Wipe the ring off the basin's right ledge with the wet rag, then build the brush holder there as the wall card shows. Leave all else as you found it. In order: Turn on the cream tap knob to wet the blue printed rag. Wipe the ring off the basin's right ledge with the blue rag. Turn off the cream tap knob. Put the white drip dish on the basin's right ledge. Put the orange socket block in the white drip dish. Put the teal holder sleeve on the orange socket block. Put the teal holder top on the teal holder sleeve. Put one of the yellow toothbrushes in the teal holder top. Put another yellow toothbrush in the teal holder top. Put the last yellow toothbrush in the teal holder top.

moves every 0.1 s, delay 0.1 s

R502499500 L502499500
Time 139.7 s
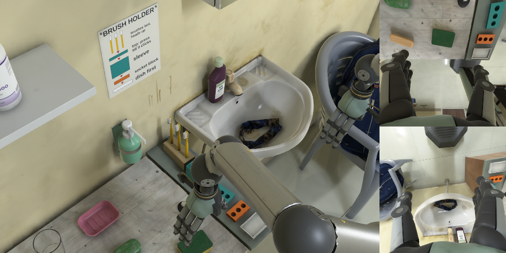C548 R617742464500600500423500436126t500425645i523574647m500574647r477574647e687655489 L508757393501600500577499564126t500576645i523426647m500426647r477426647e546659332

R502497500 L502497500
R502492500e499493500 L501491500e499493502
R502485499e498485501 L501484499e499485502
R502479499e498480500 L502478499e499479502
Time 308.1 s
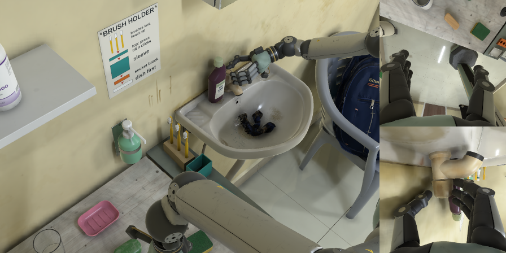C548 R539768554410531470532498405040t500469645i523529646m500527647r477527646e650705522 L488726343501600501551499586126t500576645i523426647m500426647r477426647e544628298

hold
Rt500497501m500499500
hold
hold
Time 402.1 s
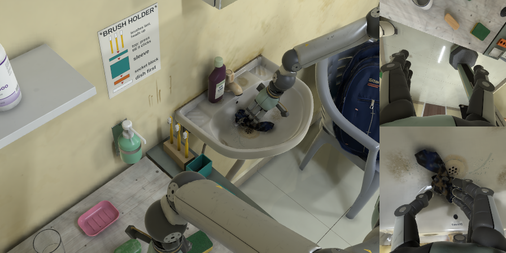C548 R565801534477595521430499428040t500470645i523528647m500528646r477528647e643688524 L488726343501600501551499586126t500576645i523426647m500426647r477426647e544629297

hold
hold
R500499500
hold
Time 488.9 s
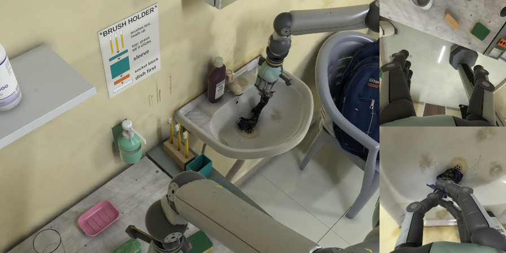C548 R570778540496600505430500429000t500494643i523495644m500511649r477495644e642682523 L488726343501600501551499586126t500576645i523426647m500426647r477426647e544628297

hold
hold
hold
hold
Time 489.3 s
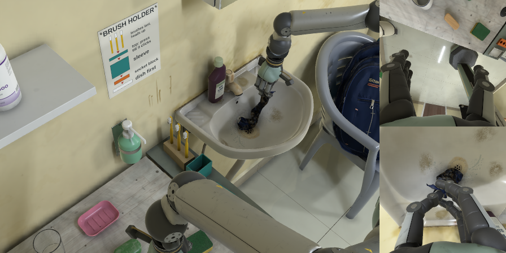C548 R570778540496600505430500429000t500494643i523495644m500511649r477495644e642682523 L488726343501600501551499586126t500576645i523426647m500426647r477426647e544628297

hold
hold
hold
hold
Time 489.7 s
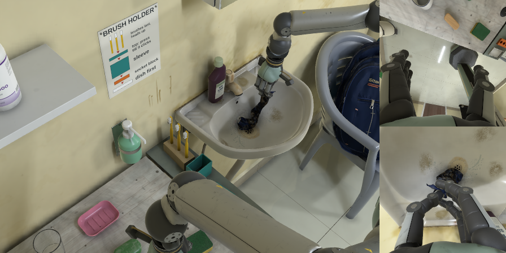C548 R570778540496600505430500429000t500494643i523495644m500511649r477495644e642682523 L488726343501600501551499586126t500576645i523426647m500426647r477426647e544628297

hold
hold
hold
hold
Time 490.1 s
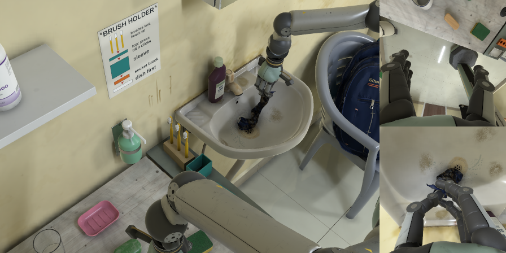C548 R570778540496600505430500429000t500494643i523495644m500511649r477495644e642682523 L488726343501600501551499586126t500576645i523426647m500426647r477426647e544628297

hold
hold
hold
hold
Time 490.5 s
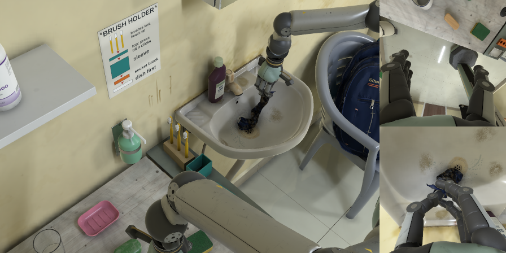C548 R570778540496600505430500429000t500494643i523495644m500511649r477495644e642682523 L488726343501600501551499586126t500576645i523426647m500426647r477426647e544628297

hold
hold
hold
hold
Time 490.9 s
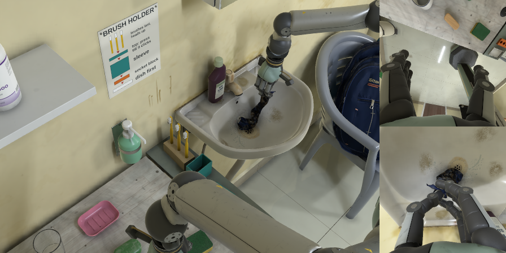C548 R570778540496600505430500429000t500494643i523495644m500511649r477495644e642682523 L488726343501600501551499586126t500576645i523426647m500426647r477426647e544628297

hold
hold
hold
hold
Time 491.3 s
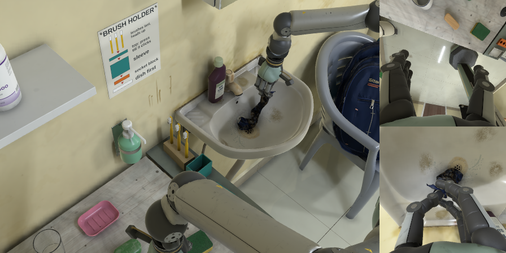C548 R570778540496600505430500429000t500494643i523495644m500511649r477495644e642682523 L488726343501600501551499586126t500576645i523426647m500426647r477426647e544628297

hold
hold
hold
hold
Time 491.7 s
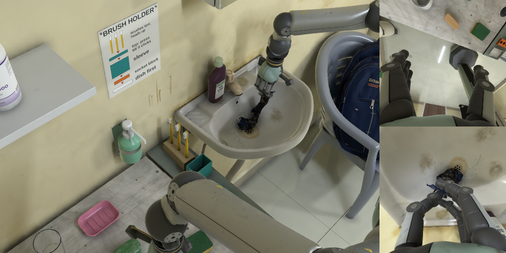C548 R570778540496600505430500429000t500494643i523495644m500511649r477495644e642682523 L488726343501600501551499586126t500576645i523426647m500426647r477426647e544628297

hold
hold
hold
hold
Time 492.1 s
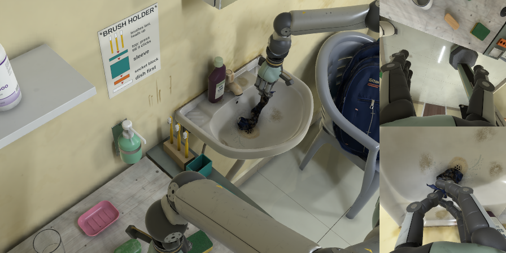C548 R570778540496600505430500429000t500494643i523495644m500511649r477495644e642682523 L488726343501600501551499586126t500576645i523426647m500426647r477426647e544628297

hold
hold
hold
hold
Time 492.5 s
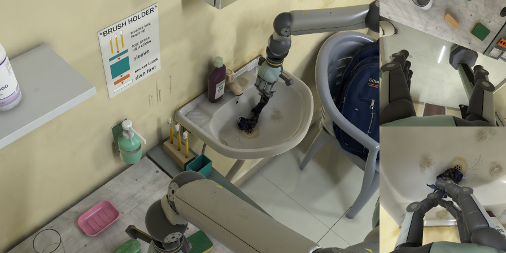C548 R570778540496600505430500429000t500494643i523495644m500511649r477495644e642682523 L488726343501600501551499586126t500576645i523426647m500426647r477426647e544628297

hold
hold
hold
hold
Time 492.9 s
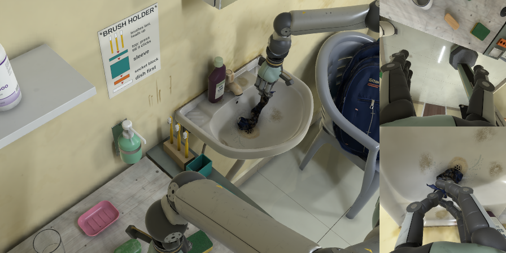C548 R570778540496600505430500429000t500494643i523495644m500511649r477495644e642682523 L488726343501600501551499586126t500576645i523426647m500426647r477426647e544628297

hold
hold
hold
hold
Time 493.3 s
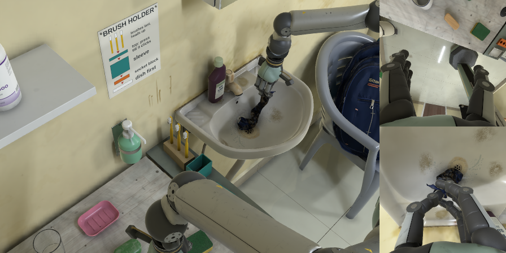C548 R570778540496600505430500429000t500494643i523495644m500511649r477495644e642682523 L488726343501600501551499586126t500576645i523426647m500426647r477426647e544628297

hold
hold
hold
hold
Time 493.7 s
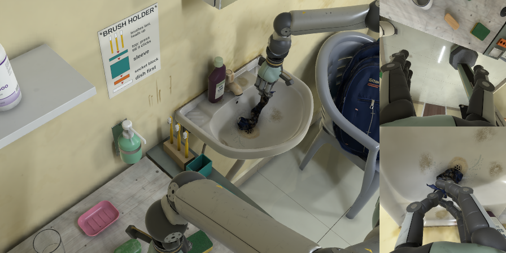C548 R570778540496600505430500429000t500494643i523495644m500511649r477495644e642682523 L488726343501600501551499586126t500576645i523426647m500426647r477426647e544628297

hold
hold
hold
hold
